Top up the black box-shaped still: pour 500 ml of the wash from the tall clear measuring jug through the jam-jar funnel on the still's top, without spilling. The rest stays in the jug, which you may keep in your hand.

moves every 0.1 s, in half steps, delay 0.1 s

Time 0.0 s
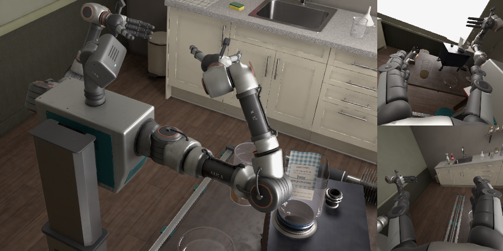C536 R530669588503515599598521493126t500425645i523574647m500574647r477574647e567720487 L462697681587516453458476413126t500576645i523426647m500426647r477426647e389766694

hold
B500500497
B499500491
B498500482
B498500473
B497500464
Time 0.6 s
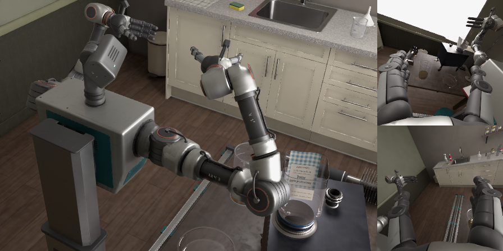C536 R531669583509515598597521488126t500425645i523574647m500574647r477574647e562720480 L468697678585516449453476415126t500576645i523426647m500426647r477426647e395766695

B496500455
B496500448
B496499442
B495499436
B494499430
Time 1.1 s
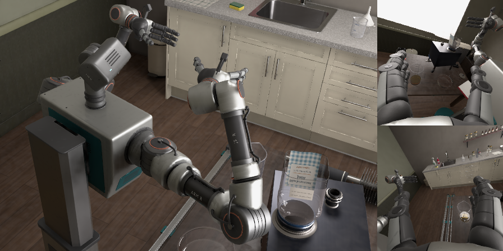C536 R532669559529515595593521469126t500425645i523574647m500574647r477574647e541720452 L491697665572516433437476426126t500576645i523426647m500426647r477426647e423766697

B493498426
B493498424
B493497422
B494497420
B494497420
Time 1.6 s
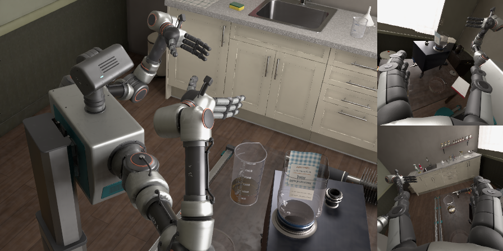C536 R525669524555515582579521443126t500425645i523574647m500574647r477574647e503720419 L517697638549516414418476449126t500576645i523426647m500426647r477426647e462766689

B494496422
B494496424
B495496427
B496496432
B496496437
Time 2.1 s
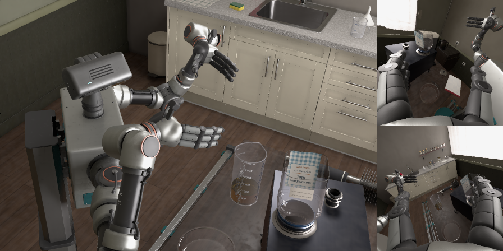C536 R512669496575515565561521424126t500425645i523574647m500574647r477574647e467720402 L534697608525516404407476472126t500576645i523426647m500426647r477426647e490766673

B497496443
B498497450
B498497457
B498498465
B499498474
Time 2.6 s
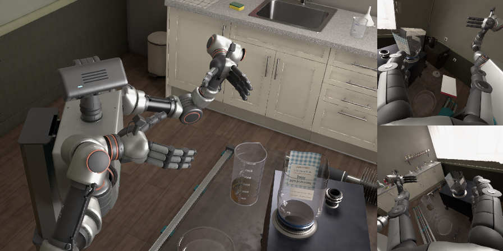C536 R497669476587515548544521413126t500425645i523574647m500574647r477574647e429720394 L542697582504516401403476492126t500576645i523426647m500426647r477426647e515766652

B500499483
B499500492
hold
hold
hold
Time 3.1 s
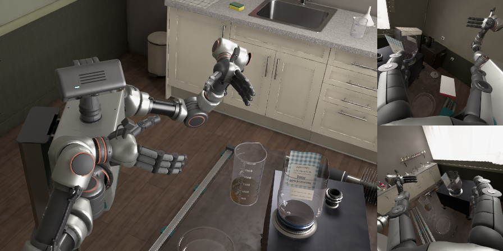C536 R494669474588515545541521411126t500425645i523574647m500574647r477574647e424720393 L543697578501516401403476495126t500576645i523426647m500426647r477426647e519766649

hold
hold
R500504500 L500502500
R499510502e500510500 L500510500e500510500
R500520500e500520500 L500520500e500522500
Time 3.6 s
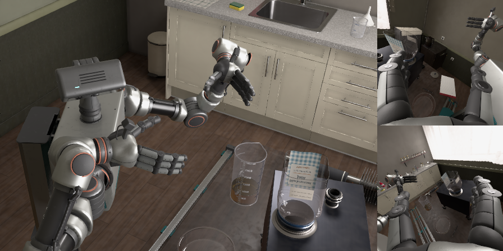C536 R494669474588515545541521411126t500425645i523574647m500574647r477574647e424720393 L543697578501516401403476495126t500576645i523426647m500426647r477426647e518766649

R501528498e500530500 L500530500e500530500
R501536498e500538500 L500538500e500538500
R500546500e500546500 L500544500e500544500
R500554500e503552499 L500550500e497550501
R500550500e503550499 L500550500e497548501
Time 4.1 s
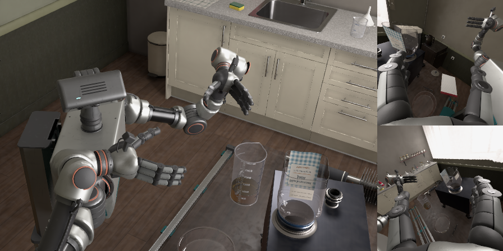C536 R495681474588515545541521411126t500425645i523574647m500574647r477574647e424732393 L543709578501516401403476495126t500576645i523426647m500426647r477426647e518778649

R500544500e500546500 L500546500e498546499
R500542500e500542500 L500542500e500542500
R500542500e500542500 L500540500e500540500
R500538500e500540500 L500538500e500538500
R500540500e500540500 L500540500e500540500
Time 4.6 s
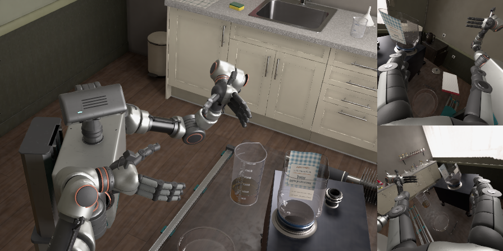C536 R495693474588515545541521411126t500425645i523574647m500574647r477574647e424744393 L543721578501516401403476495126t500576645i523426647m500426647r477426647e518790649

R500542500e500544500 L500542500e500542500
R500544500e500544500 L500542500e500542500
R501540498e500540500 L500540500e500540500
R500536500e500538500 L500538500e500538500
R500538500e502540501 L500538500e500538500
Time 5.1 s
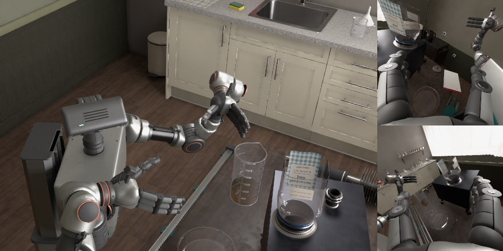C536 R495704474588515545541521411126t500425645i523574647m500574647r477574647e424755393 L543733578501516401403476495126t500576645i523426647m500426647r477426647e518802649

R500542500e502542501 L500540500e500540500
R500542500e500542500 L500542500e500540500
R500540500e500540500 L500540500e500540500
R500538500e500538500 L500538500e500538500
R500536500e500536500 L500536500e500536500
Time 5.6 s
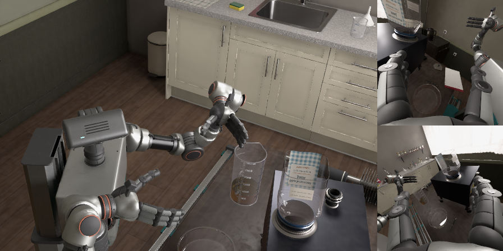C536 R495716474588515545541521411126t500425645i523574647m500574647r477574647e424767393 L543744578501516401403476495126t500576645i523426647m500426647r477426647e518813649

R500536500e500538500 L500536500e500536500
R498536499e500538500 L500536500e502536501
R498540499e500540500 L500538500e503540499
R500538500e500538500 L500538500e503538499
R502532501e499532502 L500532500e504534500
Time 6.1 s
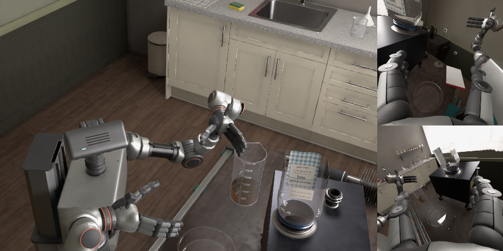C536 R494726474588515545541521411126t500425645i523574647m500574647r477574647e424777393 L543754578501516401403476495126t500576645i523426647m500426647r477426647e518823649

R500522500e497524501 L500522500e504524500
R500512500 L500512500
hold
hold
hold
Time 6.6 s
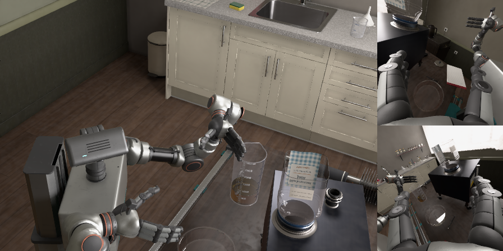C536 R495729474588515545541521411126t500425645i523574647m500574647r477574647e424780393 L543757578501516401403476495126t500576645i523426647m500426647r477426647e519826649

hold
L500502500t500501500i500499500m500499500r500499500
Lt500507496i500493497m500493497r500493497
Lt500516490i500483491m500483491r500483491
Lt500522484i500479488m500479488r500479488
Lt500522483i500481487m500481487r500481487
Li500486489m500486489r500486489
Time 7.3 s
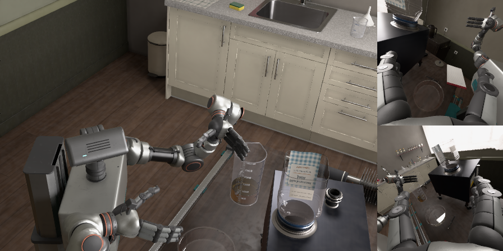C536 R495729474588515545541521411126t500425645i523574647m500574647r477574647e424780393 L543757578501516401403476495126t500594633i523406636m500406636r477406636e518827649

hold
hold
Li500498498m500498498r500498498
L503500504
L507500512t500500499
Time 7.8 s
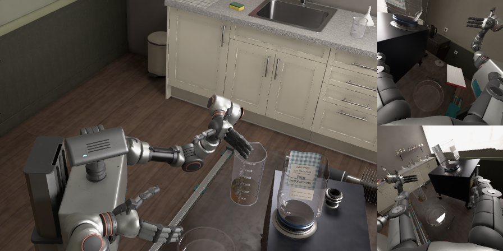C536 R495729474588515545541521411126t500425645i523574647m500574647r477574647e424780393 L543757578501516401403476495126t500602626i523398629m500398629r477398629e518827649

L515500528500498500500
L527502549501496498500
L538502568501496498500
L546504583501496498500
L549506591501494498500
